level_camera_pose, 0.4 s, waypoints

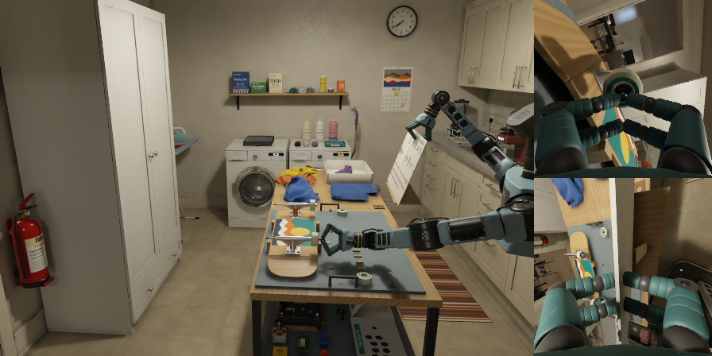R 678 327 1814, -43 90 8, 89 44 -16, 0, tips 19 -7 107, 19 5 107, -19 6 107, -19 -7 108. L 194 636 1419, -100 0 10, 3 -95 30, 5, tips 19 10 110, 19 -11 109, -19 -6 107, -19 7 107. Base. Camera 738, 0 26 96, 100 1 0
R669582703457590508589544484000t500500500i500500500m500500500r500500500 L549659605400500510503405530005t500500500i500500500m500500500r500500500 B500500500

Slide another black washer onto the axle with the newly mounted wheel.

R669582703457590508588544484000t500510490i500487490m500486489r500516482 L547659605400500510503405530000t500497498i500506496m500501499r500499499
